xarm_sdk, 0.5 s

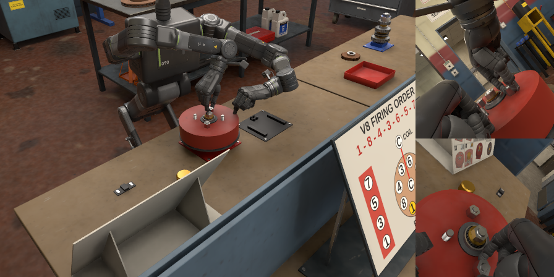R 451 -45 944, 0 0 -100, 28 -96 0, 6, tips 8 31 124, 17 60 125, 7 45 63, -10 43 56, -22 42 51. L 516 22 939, -11 -59 -80, 17 78 -60, 0, tips 21 -44 81, 18 -45 124, 6 -44 74, -10 -40 66, -22 -39 60. Base. Camera 1424 -686 1639, -69 44 -58, 56 83 -3
right.set_servo_cartesian([451.0, -45.2, 944.2, 179.8, -0.1, 16.5])
right.set_gripper_position(56)
right.move_thumb(8.1, 31.1, 123.6)
right.move_index(16.8, 59.8, 125.2)
right.move_middle(6.6, 45.0, 62.6)
right.move_ring(-10.4, 42.9, 56.1)
right.move_little(-21.9, 41.9, 50.7)
left.set_servo_cartesian([515.7, 22.0, 938.7, -142.8, 0.7, 168.4])
left.set_gripper_position(0)
left.move_thumb(21.1, -44.1, 80.6)
left.move_index(17.6, -45.1, 123.6)
left.move_middle(5.8, -43.8, 74.2)
left.move_ring(-9.9, -40.3, 65.9)
left.move_little(-22.1, -38.7, 59.9)
base.move(0.0, 0.0, 0.0)

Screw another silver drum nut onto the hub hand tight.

right.set_servo_cartesian([450.6, -45.5, 944.2, 179.8, 0.0, 16.1])
right.set_gripper_position(126)
right.move_thumb(9.5, 25.0, 123.7)
right.move_index(16.9, 65.8, 125.2)
right.move_middle(6.5, 44.8, 63.1)
right.move_ring(-10.6, 42.8, 56.0)
right.move_little(-21.3, 41.4, 51.0)
left.set_servo_cartesian([515.6, 22.6, 936.5, -143.0, 0.7, 168.4])
left.move_thumb(21.7, -44.6, 80.8)
left.move_index(18.0, -42.7, 122.4)
left.move_middle(5.8, -43.8, 74.1)
left.move_ring(-10.0, -39.9, 66.4)
left.move_little(-22.1, -38.8, 59.8)
base.move(-0.1, 0.0, 0.0)
